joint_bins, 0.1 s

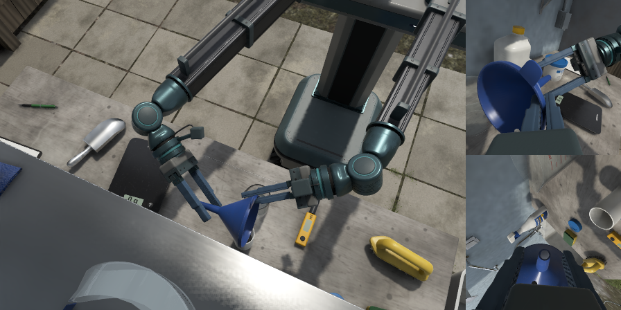R joints 15 186 186 66 -78 45, 900 -177 251, 43 81 -40, -71 3 -70, 50. L joints -7 144 144 70 -54 -59, 852 -108 280, 49 -82 -28, -77 -56 30, 5. Torso joints 759. Camera 1057 -19 1003, -36 -20 -91, -42 91 -4

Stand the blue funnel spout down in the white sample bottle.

129 128 128 129 127 128 158 128 128 128 128 128 128 0 128
